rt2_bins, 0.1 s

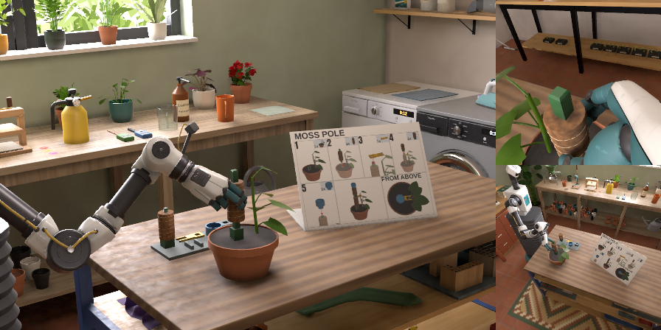R 562 -497 1054, 68 3 -73, 5 -100 0, 37, tips 16 20 124, 24 73 125, 6 72 125, -10 42 56, -22 41 51. Base. Camera -529 -1811 1636, 63 73 -28, 75 -66 -2

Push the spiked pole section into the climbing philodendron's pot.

0 128 128 124 128 128 128 197 128 132 125 127 126 127 128 126 127 128 128 128 128 128 128 128 128 128
